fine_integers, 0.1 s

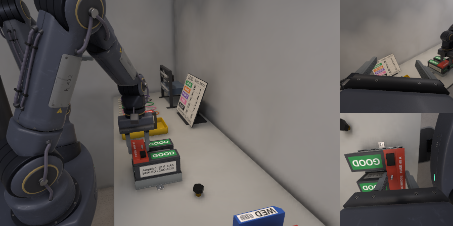R 332 -30 111, 0 0 -100, -99 13 0, 48. L 262 409 412, 88 -48 -7, -46 -79 -39, 110. Camera 209 -689 484, 32 88 -35, 93 -36 -4
33214,-3002,11134,-20748,23574,-31,4761,26224,40855,41189,20244,-9801,20982,11000

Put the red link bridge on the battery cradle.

33204,-3002,10994,-20749,23560,-72,6360,26230,40858,41185,20248,-9801,20977,11000
